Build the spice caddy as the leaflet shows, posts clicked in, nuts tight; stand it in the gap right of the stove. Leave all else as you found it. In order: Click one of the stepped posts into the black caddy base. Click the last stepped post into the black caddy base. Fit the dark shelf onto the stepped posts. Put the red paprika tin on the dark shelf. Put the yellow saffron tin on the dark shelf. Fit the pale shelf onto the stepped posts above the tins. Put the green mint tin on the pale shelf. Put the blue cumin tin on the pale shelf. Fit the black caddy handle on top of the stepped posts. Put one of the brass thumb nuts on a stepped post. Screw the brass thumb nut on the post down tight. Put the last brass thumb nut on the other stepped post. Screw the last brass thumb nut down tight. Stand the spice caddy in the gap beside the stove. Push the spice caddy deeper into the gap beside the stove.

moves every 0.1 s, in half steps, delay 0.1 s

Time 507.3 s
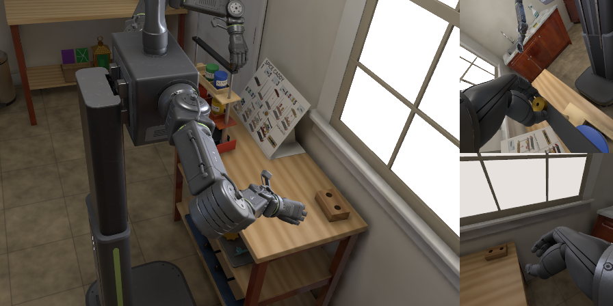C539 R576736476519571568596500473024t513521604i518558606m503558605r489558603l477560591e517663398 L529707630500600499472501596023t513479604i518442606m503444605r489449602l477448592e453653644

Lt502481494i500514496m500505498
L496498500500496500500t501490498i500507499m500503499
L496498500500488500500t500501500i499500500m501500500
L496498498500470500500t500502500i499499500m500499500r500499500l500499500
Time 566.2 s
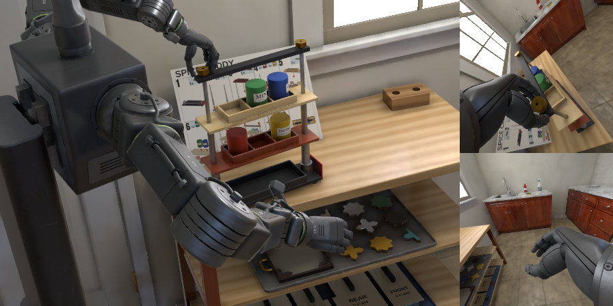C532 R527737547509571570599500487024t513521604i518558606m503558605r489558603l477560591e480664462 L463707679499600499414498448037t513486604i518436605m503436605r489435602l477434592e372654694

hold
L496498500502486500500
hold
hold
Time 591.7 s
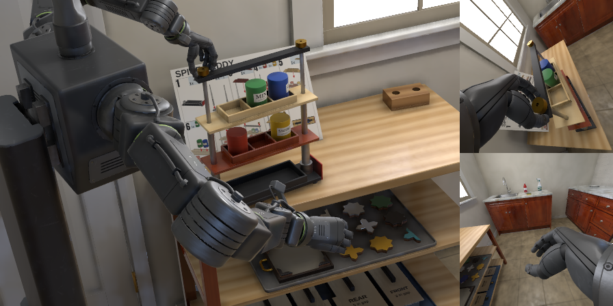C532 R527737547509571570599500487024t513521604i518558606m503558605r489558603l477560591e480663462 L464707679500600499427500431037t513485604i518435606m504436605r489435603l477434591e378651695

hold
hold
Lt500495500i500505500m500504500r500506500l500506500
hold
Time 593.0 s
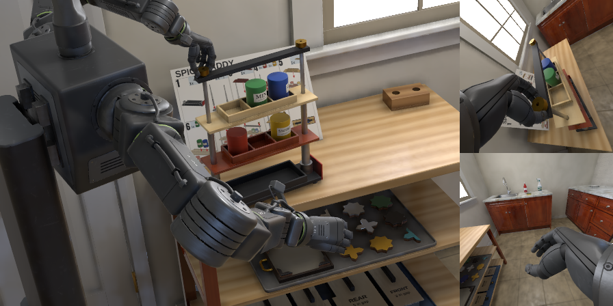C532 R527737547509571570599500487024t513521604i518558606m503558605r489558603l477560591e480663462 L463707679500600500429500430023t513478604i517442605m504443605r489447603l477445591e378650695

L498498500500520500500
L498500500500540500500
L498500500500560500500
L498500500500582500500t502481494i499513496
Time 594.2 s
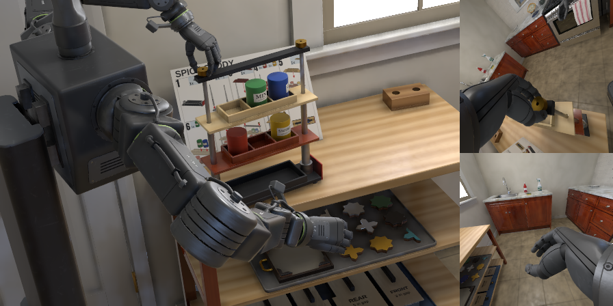C532 R527737547509571570599500487024t513521604i518558606m503558605r489558603l477560591e480664462 L463707679499600501416498554023t513477604i518441606m503443605r489448603l477446591e372654694

L498500498498610498500t502482494
L498498498498584500500
L496498496498552500500t501482494
hold
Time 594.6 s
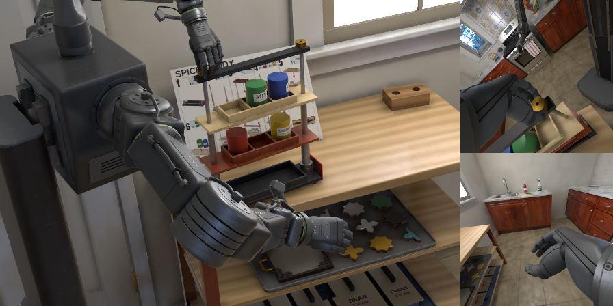C532 R527737547509571570599500487024t513521604i518558606m503558605r489558603l477560591e480663462 L464707679500600500463500593022t514477604i517441606m503443605r489448603l477446591e385653696

hold
L496500498
Lt501483495i500514496
Lt502484495
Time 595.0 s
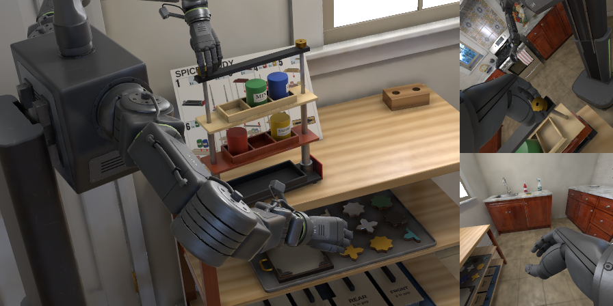C532 R527737547509571570599500487024t513521604i518558606m503558605r489558603l477560591e480663462 L463707679500600500473500596022t513477604i517442606m503443605r489448603l477446591e387653696

L498498498500498500500t501488497i500510498m500503499
L498498498500492500500t501496499i500503499m500501499
L496498498500482500500t500501500i500499500m500499500r500499500l500499500
L496500498502458500500i499498500m500498500r500498500l500498500e468498497
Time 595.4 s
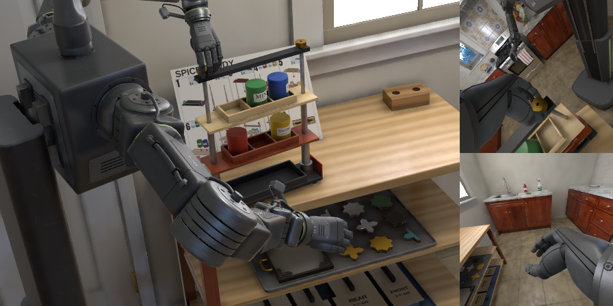C532 R527737547509571570599500487024t513521604i518558606m503558605r489558603l477560591e480663462 L464707679500600500472500596023t512478604i518442606m503443605r489448603l477446591e387653696

L498500498502432500500t500501500i499498500m500498500r500497500l500497500
L498500498502406500500t501502500i500497500m500497500r500497500l500497500
L496498498500388500500t501506500i500495500m500495500r500493500l500493500
L496498498500378498500r500490500l500491500
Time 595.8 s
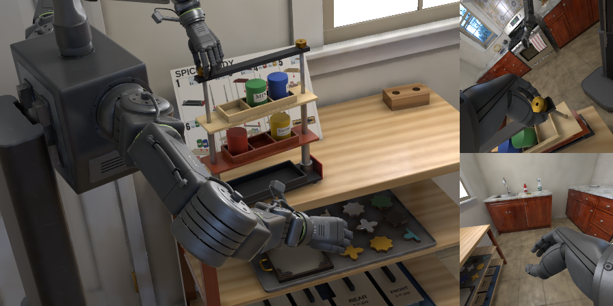C532 R527737547509571570599500487024t513521604i518558606m503558605r489558603l477560591e480663462 L463707679499600501442499582028t512480604i517439606m503440605r489445603l477443591e379653696

L498496498498374496500i500498499
L500496496498372496500
L502496496500372496500
L502496498500370496500i501501500
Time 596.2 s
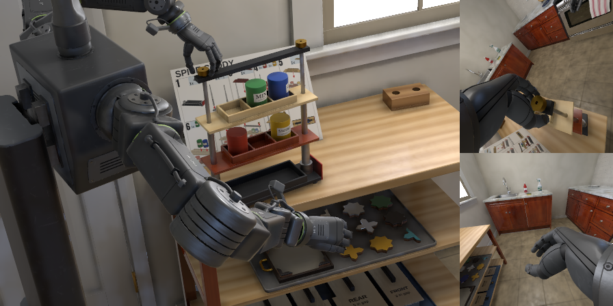C532 R527736547509571570599500487024t513521604i518558606m503558605r489558603l477560591e480664462 L463708679498600501403498525037t513486604i517435605m503436605r489435603l478434591e368656693

L502496500502372496500
L502496500502380496500r500501500
L502496502502398496500e569464511
L500496502502430498500
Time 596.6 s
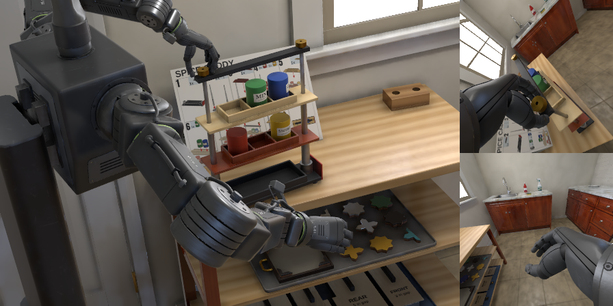C532 R527737547509571570599500487024t513521604i518558606m503558605r489558603l477560591e480664462 L463707679499600499411498455037t513486604i518436605m503436605r489435603l478434591e372654694

hold
hold
hold
hold
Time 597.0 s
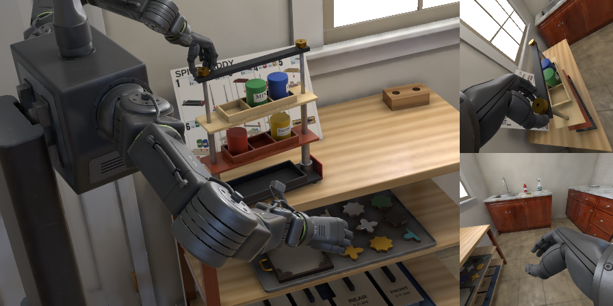C532 R527737547509571570599500487024t513521604i518558606m503558605r489558603l477560591e480664462 L464707679500600500428500430037t513486604i518436605m503436605r489436603l478434591e378651695

hold
Lt500495500i500504500m500505500r500506500l499506500
hold
L498500498t500495500i500504500r500506499l500506500
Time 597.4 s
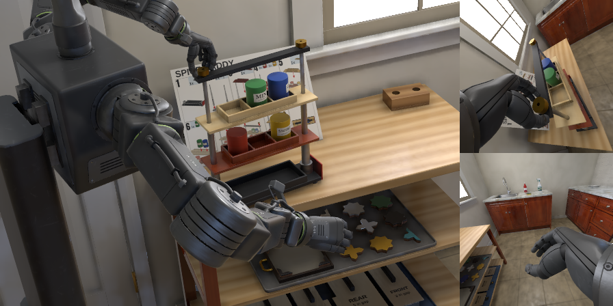C532 R527737547509571570599500487024t513521604i518558606m503558605r489558603l477560591e480664462 L463707679500600500428500430035t513485604i518437605m503437605r489437603l477436591e378650695

Lt500496500i500504500m500505500r500504499l500504500
Lt500496500i500504500
Lt500496500i500499500
Lt500496499i499502500m501500500r500503500l500503500
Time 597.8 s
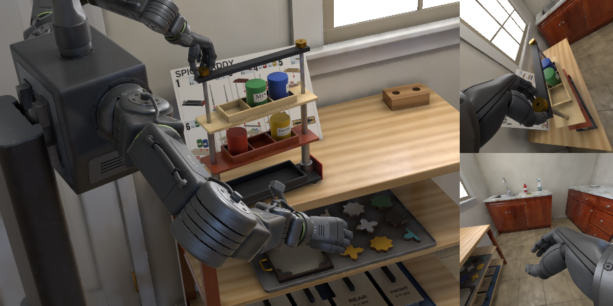C532 R527737547509571570599500487024t513521604i518558606m503558605r489558603l477560591e480664462 L463707679500600500428500430025t513480604i518441605m503443605r489444602l477442591e379650695

Lt501487496i499507498m501502499
Lt502481494i499511497m500504498
Lt501486496i500509498
L498498500500506500500t501485496i500510498m500505499r500502500l500501500
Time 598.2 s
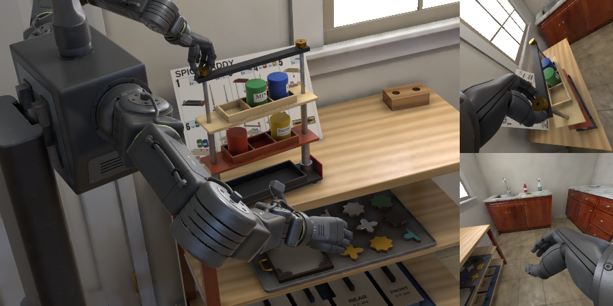C532 R527737547509571570599500487024t513521604i518558606m503558605r489558603l477560591e480664462 L463707679500600500428500430023t513478604i518442605m503443605r489446602l477445591e379650695

L498500500500520500500
L498500500500540500500
L498500500500560500500
L498500498500582500500
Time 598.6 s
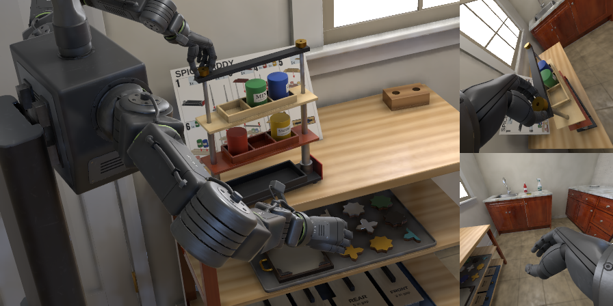C532 R527737547509571570599500487024t513521604i518558606m503558605r489558603l477560591e480664462 L463707679499600500419499441023t513478604i518442605m503444605r489448602l477446591e376652695

L498500498500602500500
L498500498500616498500t501483495i499511497m500505498
L498500500498622498500t502481494i499513497m500506498
L498500500498624498500t502479493i500514496e510494503
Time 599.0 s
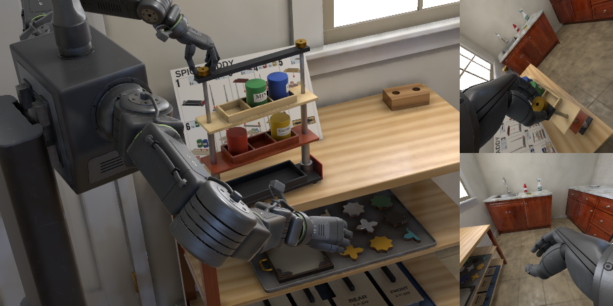C532 R527737547509571570599500487024t513521604i518558606m503558605r489558603l477560591e480664462 L463707679498600500400498494022t513478604i517441605m503444605r489448602l477446591e368655693

L498500500498626498500
L498498498498626496500
L498500498498628498500
L498500496498622498500e586488514
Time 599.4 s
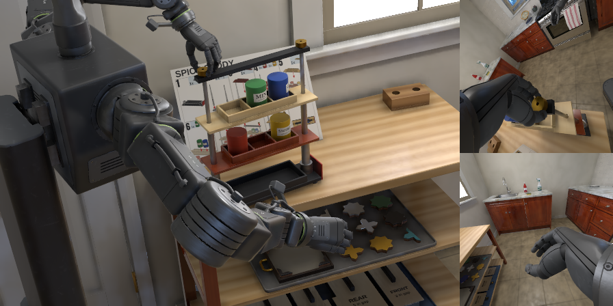C532 R527737547509571570599500487024t513521604i518558606m503558605r489558603l477560591e480663462 L463707679499600501421498561022t513477604i518441605m503443605r489448602l477446591e372654694

L498498496498610498500t502482494i499514496
L498498496498584500500
L496500496498552500500t502483495i499512497
hold
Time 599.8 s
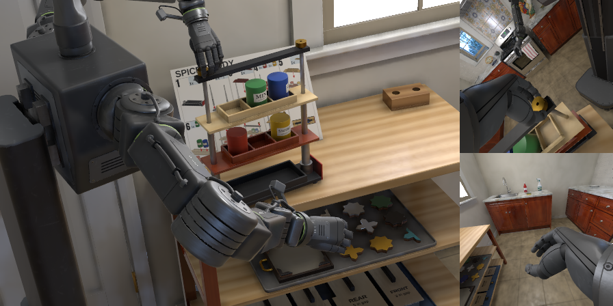C532 R527737547509571570599500487024t513521604i518558606m503558605r489558603l477560591e480664462 L464707679500600500467500594022t513477604i518442605m503444605r489448602l477446591e385653696

Lt501483495m501505498
Lt501484495
hold
L496498498500498500500t501488497i500508498m500504499
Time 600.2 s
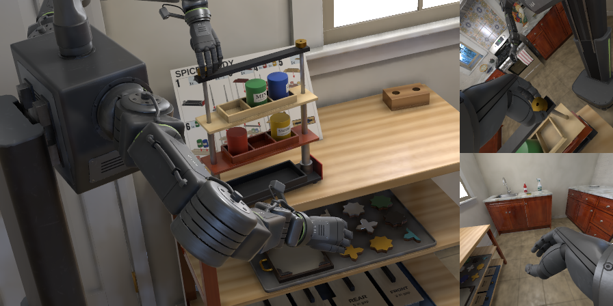C532 R527737547509571570599500487024t513521604i518558606m503558605r489558603l477560591e480663462 L464707679500600500474500596022t512478604i518442605m503444605r489448602l477446591e387653696

L496498498500492500500t501496499i500503499m500501499
L496498498500480500500t500501500i500499500m500499500r500499500l500499500
L496500498500458500500i500499500m500499500r500498500l500498500e468498497
L496500498500432500500t501501500i500498500m500498500r500497500l500497500
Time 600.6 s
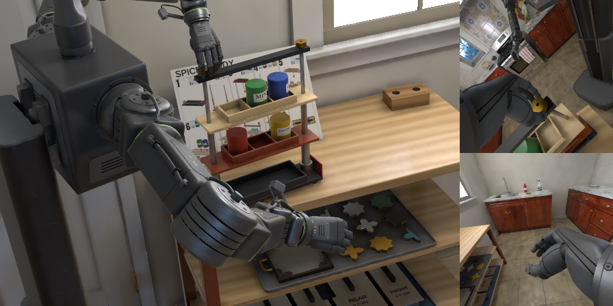C532 R527737547509571570599500487024t513521604i518558606m503558605r489558603l477560591e480663462 L464707679500600500467500594025t512480604i518441605m503442605r489448602l477445591e386653696

L496500500500406500500t501502500i500497500m500498500r500497500l500497500
L498498500500388500500t501506500i500494500m500495500r500493500l500493500
L498498498500378500500i500496500m500494500r500490500l500491500
L500498496500374498500t500504500i500498500m500496500
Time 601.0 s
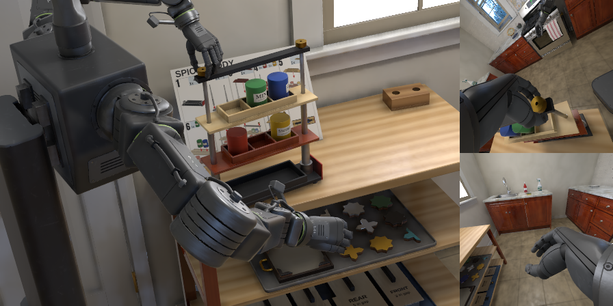C532 R527736547509571570599500487024t513521604i518558606m503558605r489558603l477560591e480664462 L463708679499600501424498565033t512484604i518436605m503438605r489442602l477439592e376654695

L500496496500372498500t500501500
L500496496500372496500
L502496498500370496500
L502496500502372496500
